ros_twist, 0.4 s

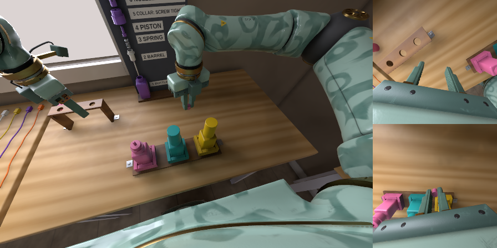R 449 -101 128, 0 0 -100, 25 -97 0, 14. L 494 242 156, 6 -8 -100, -76 -65 1, 53. Base. Camera 159 -18 445, 55 -14 -82, -25 -97 0

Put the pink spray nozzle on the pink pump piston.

right_twist: {linear: {x: -0.132, y: 0.197, z: 0.115}, angular: {x: 0.00, y: 0.00, z: 0.00}}
right_gripper: {position: 0.000}
left_twist: {linear: {x: 0.183, y: 0.192, z: -0.021}, angular: {x: -0.06, y: -0.09, z: 1.03}}
left_gripper: {position: 0.053}
cmd_vel: {linear: {x: 0.000, y: 0.000}, angular: {z: 0.000}}
